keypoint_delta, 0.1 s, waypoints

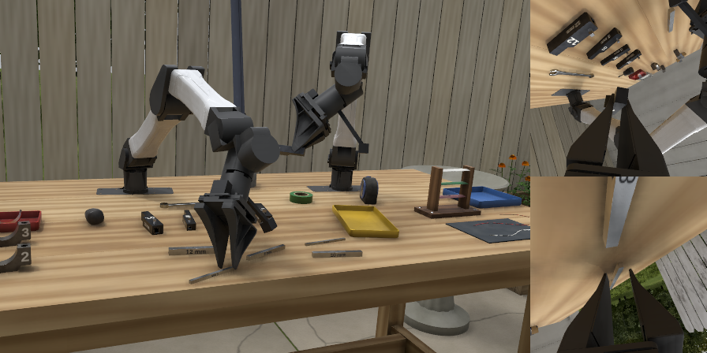R -45 345 856, -16 74 -65, 90 -16 -41, 26. L 82 183 1135, -77 62 -15, -27 -52 -81, 12. Camera 360, 1 21 98, 100 -5 0

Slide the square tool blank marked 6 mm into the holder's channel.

R500500500504499498496501502 L500500500504506507498496491
